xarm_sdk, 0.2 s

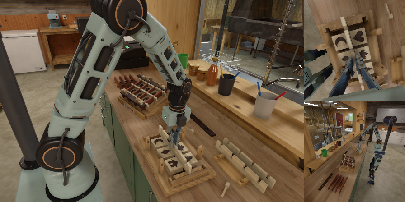R 431 89 97, 2 3 -100, 100 0 2, 9. Base. Camera 85 -436 650, 36 79 -49, 91 -41 2
arm.set_servo_cartesian([431.1, 89.4, 97.3, 178.9, -1.9, 90.0])
arm.set_gripper_position(56)
base.move(0.0, 0.0, 0.0)

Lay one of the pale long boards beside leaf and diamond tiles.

arm.set_servo_cartesian([431.5, 88.4, 96.4, 179.0, -1.9, 90.0])
arm.set_gripper_position(0)
base.move(-0.1, 0.0, 0.0)
